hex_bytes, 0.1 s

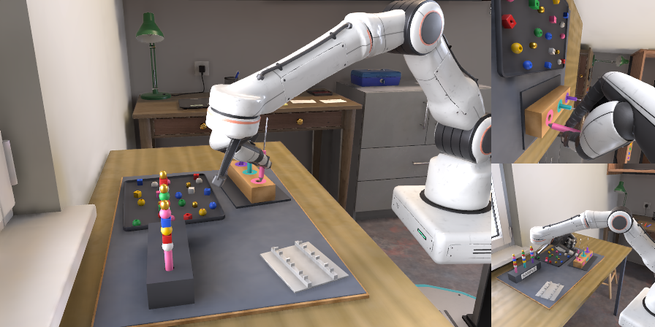R 31 310 901, 58 60 55, -68 -2 73, 0, tips 21 51 176, 23 79 178, 9 64 89, -14 61 79, -31 60 72. Base. Camera 427, 0 33 94, 100 0 0

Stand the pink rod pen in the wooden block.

7F085181E7FC7787EEFFB800800800800800800800800800800800800800800800800800800
